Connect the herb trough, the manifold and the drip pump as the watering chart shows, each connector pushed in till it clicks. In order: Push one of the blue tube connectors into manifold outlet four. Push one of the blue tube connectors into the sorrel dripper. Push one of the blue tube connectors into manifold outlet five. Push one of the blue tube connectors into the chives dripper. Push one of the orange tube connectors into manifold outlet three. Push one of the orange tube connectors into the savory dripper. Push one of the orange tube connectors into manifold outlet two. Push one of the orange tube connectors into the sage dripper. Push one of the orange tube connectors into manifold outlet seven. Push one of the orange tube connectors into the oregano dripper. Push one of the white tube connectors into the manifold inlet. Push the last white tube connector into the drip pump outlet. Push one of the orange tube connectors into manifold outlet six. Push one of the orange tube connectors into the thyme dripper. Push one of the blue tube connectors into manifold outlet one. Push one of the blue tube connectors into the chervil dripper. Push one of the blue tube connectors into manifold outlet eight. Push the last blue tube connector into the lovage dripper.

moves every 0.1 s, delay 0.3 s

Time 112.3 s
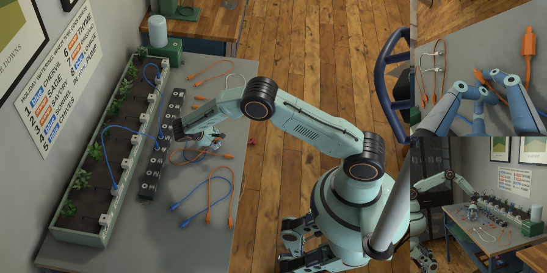C551 R516802502550573546447568449024t500526609i515509647m485509647e544697452

R500503500
R500504500
R500500500i500502500m500502501
Ri500504500m500504501
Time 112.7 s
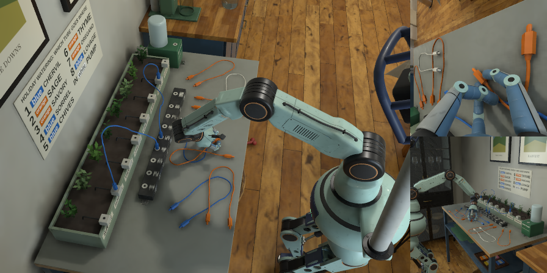C551 R515803502550573546447568449024t500526609i515508647m485508646e544698452

Ri500505500m500506502
hold
Ri499504501m499506502
Ri498502501m499506501
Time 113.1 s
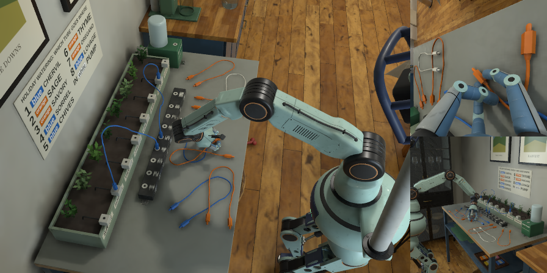C551 R515803502550573546447568449024t500526609i515508646m485508646e544698452

Rt500502496i493497500m510497498
Ri487492492m514493492
Rt500501497i488493492
Ri488496493m511496494
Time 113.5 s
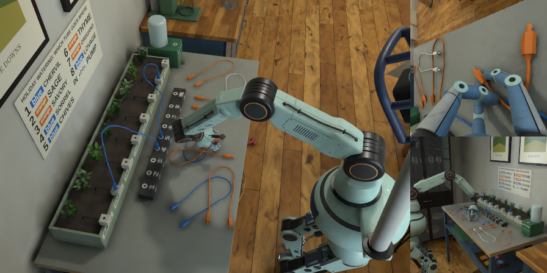C551 R515803502550573546447568449024t500526609i515510647m485509647e544698452

Ri490500496m509500496
Rm509502497
Ri491501497
hold
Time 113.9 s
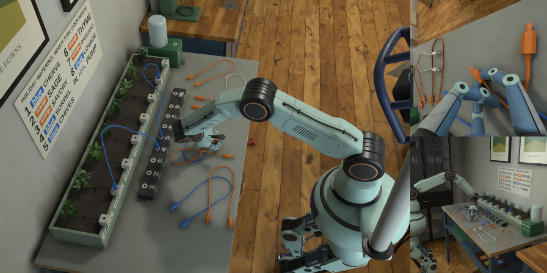C551 R515804502550573546447568449020t500527606i513504645m488504645e543698452

hold
hold
R500487500501500501500t500500497
R500471499501500503500
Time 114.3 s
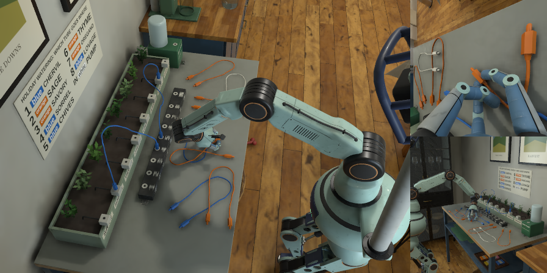C551 R515804502550573546447568449021t500527606i514506645m488506646e543698453

R496453497501500506500t500500498
R492440496501500509500
R489434494501500511500t500500501
R487435493500500512500t500500502
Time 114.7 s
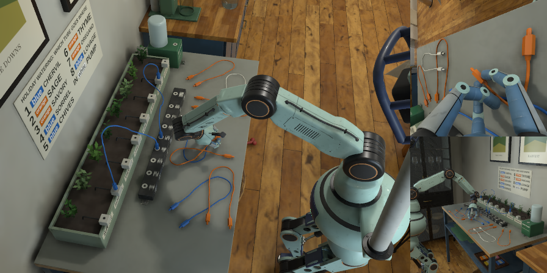C551 R515798502549574547446567450021t500527603i514506646m488506646e546693452

R486437494500499513500
R491460496500499508500
R497487499t500499498
hold
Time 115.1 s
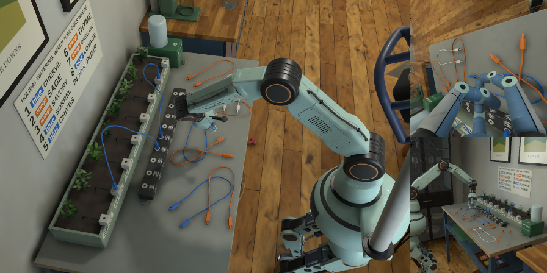C551 R511770499536580548436558450014t500527604i507506643m494506643e557673447

hold
Rt500500499
Rt500500501i502499503m496500503
R500500500t500499503i511504503m490503502
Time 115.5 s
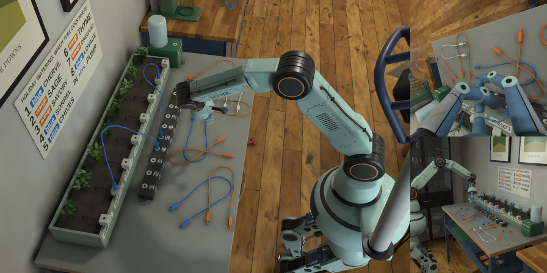C551 R508760498529583548432553449013t500527603i507506643m494506643e562668445

Rt500499504i510504502
Ri508504501m492504501
Rt500500503i505503501m493504502
Rt500500501m495503501
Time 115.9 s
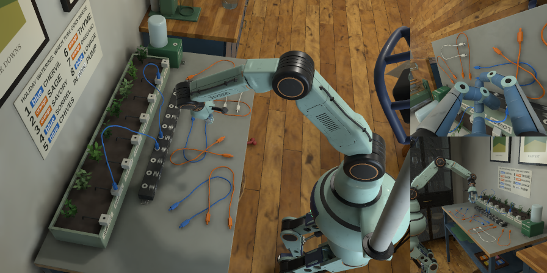C551 R508760498530583548432554449017t500526604i510506645m491506645e562668445

Rt500500498
hold
hold
hold
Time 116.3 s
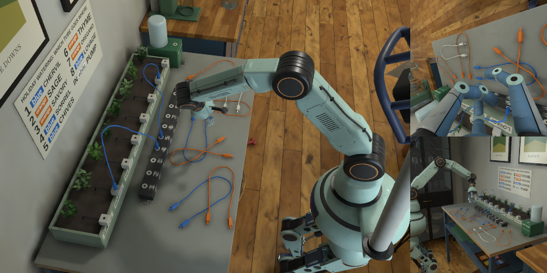C551 R508760498530583548432554449029t500526608i518511646m481511647e562668445

R501495499500503500500
R502494496499508499500t500500501
R505507491497517496500
R507524487496526494500t500500502
R507534486496531493500t500500502
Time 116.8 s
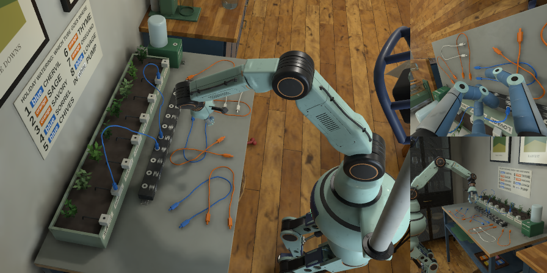C551 R508759498530583548432554451031t500526605i519511647m480512646e562668445

R508536486496532493500t500500503
R510538485495532493500
R511540486495531494500
R511544488496527495500t500500501
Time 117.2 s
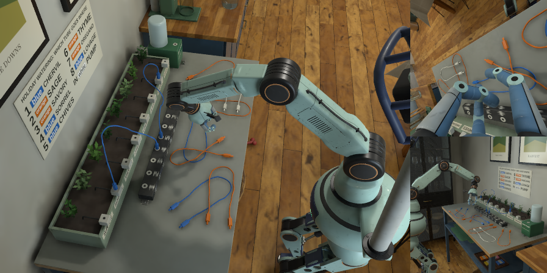C551 R511767492550582529422557474031t500526607i519511647m480512646e554678449

R510547489496522495500
R507537493498512497500
R504523498499504500500
R503512499
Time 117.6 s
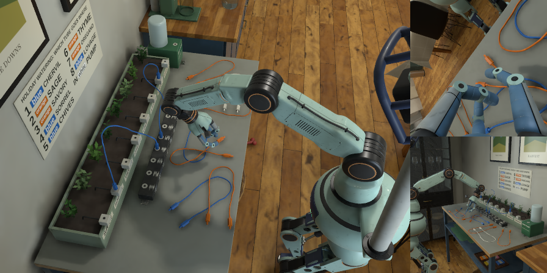C551 R516785485564577498423564506031t500526609i519511647m480512646e546695457

hold
hold
hold
Ri496498500m505497500
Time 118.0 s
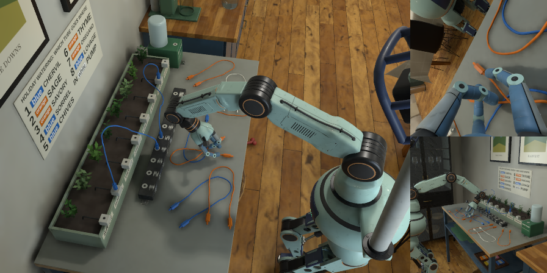C551 R519797483565575489426566513031t500526609i519511647m480512646e544703460

hold
hold
Ri498499500
hold
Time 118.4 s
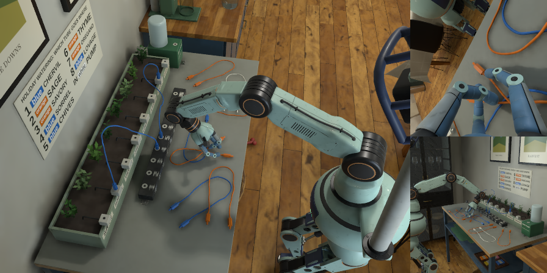C551 R519797483565575489426566513029t500526610i518510647m482510647e544703460

hold
hold
hold
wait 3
R502501500
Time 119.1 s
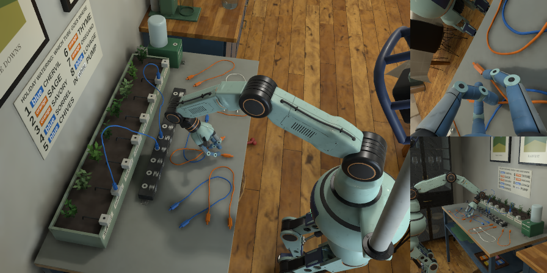C551 R519797483565575489426566512024t500526610i515509647m485509646e545703460

R504503499
R504504499
R504503499
R505503499
R505503499
R504503499500500499500
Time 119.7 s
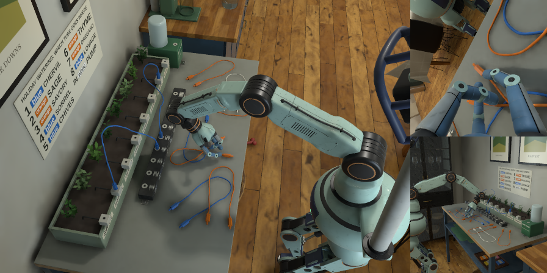C551 R520798483565576489426566512024t500526610i515509647m485509646e545702460

R504503499
R505504499
R505503500
R504503499
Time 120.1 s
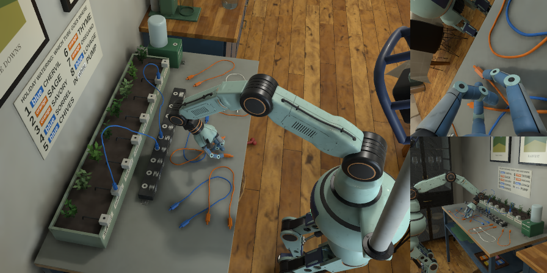C551 R522799483565575489426566512024t500526609i515509647m485509646e545702460

R504503499
R503503499
R501503500
R500504500
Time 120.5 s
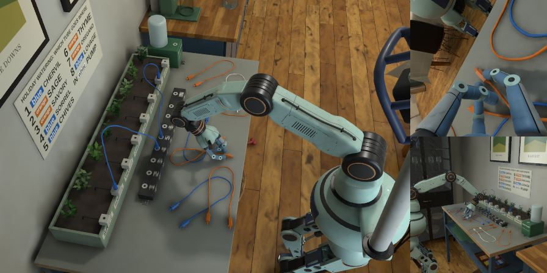C551 R524801482565575489426566512024t500526610i515509647m485509646e545701461

R500504500
R500503500
R500503500
R500504500
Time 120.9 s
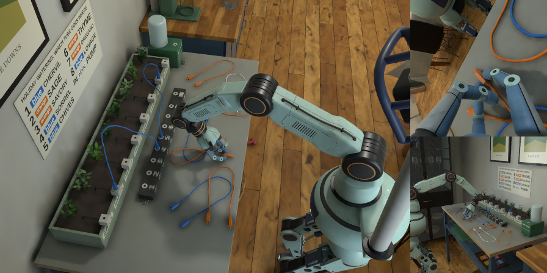C551 R525802482565575489426566512024t500526609i515509647m485509646e545701461

R500504500
R500500500
Ri500502500m501502501
Ri500503500m501503501
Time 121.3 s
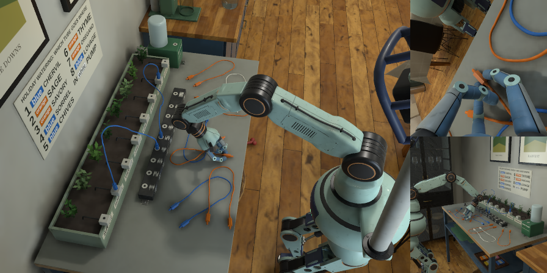C551 R525804482565575489426566512024t500526610i515508647m485508646e545702461

Ri500502500m502503501
Rm502504501
hold
Ri499500501m501504500
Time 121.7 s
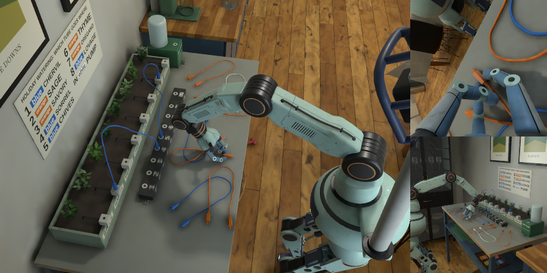C551 R525803482565575489426566512024t500526609i515509646m485508647e545702461

Rt500502497i499499501m502503500
Rt500502496i487492493m514493492
Rt500501497i487492492
Ri488494493m512493493
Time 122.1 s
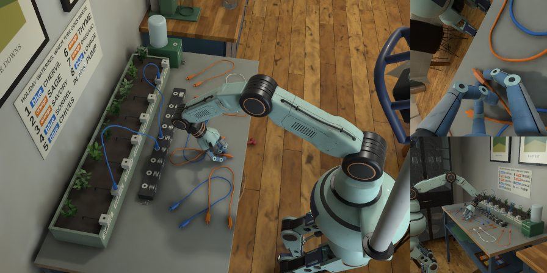C551 R525803482565575489426566513024t500526609i515509647m486509647e545702461

Ri489499496m510498496
Ri490501497m509500497
hold
Ri491500496
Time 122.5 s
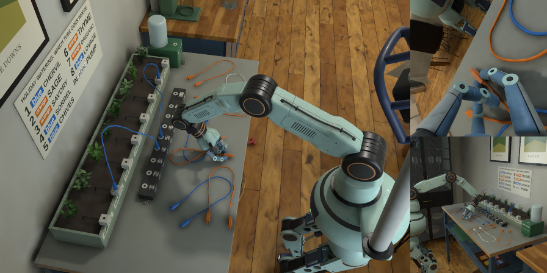C551 R525804482565575489426566512020t500527606i514503645m488504645e545702461

hold
hold
Rt500500496i493500498m505500499
Rt500500497i485495492m514494492
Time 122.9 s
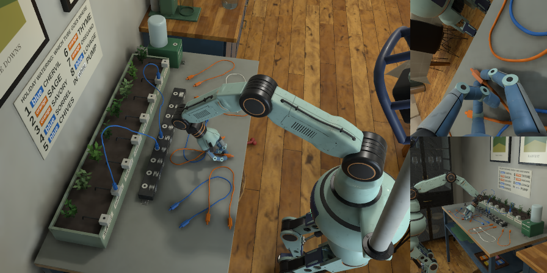C551 R525804482565575489426566512020t500527606i513505646m487505646e545702461

Rm515494491
Ri488496493m514495492
Rt500500501m512499494
Ri488499494
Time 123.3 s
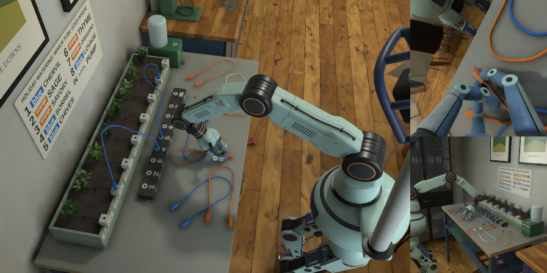C551 R525804482565575489426566512017t500527603i511503644m489503645e545702461

Rt500500502m512500495
hold
hold
hold
hold
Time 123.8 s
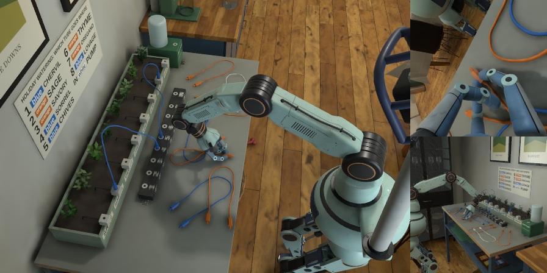C551 R525804482565575489426566512017t500527604i511502644m489502644e545702461

R500487500501500501500t500499497
R499472500501500503500
R495454500502500507500t500500499
R491441499502500510500
R487435499502499512500
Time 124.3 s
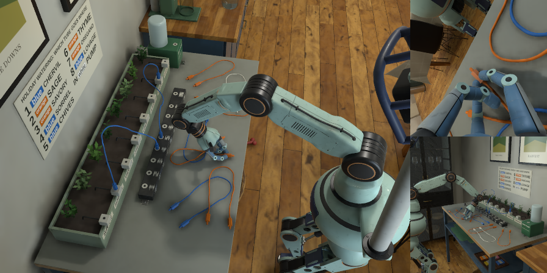C551 R525802482565575489426566513017t500527604i511503644m489502644e545700460

R484435499502498513500t500500501
R483436498502498514500
R483436498502498516500
R483435499503498517500
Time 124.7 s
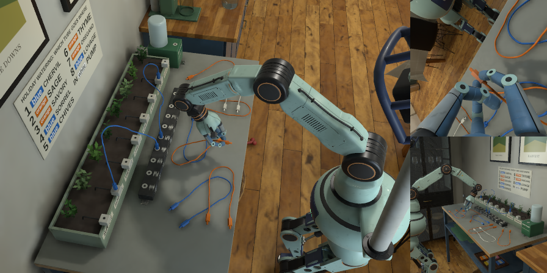C551 R520778482553584492417554514017t500527603i511503644m489502644e555681456

R483435499503498516500
R483437498503497516500
R482436498503497517500
R483437499504497517500
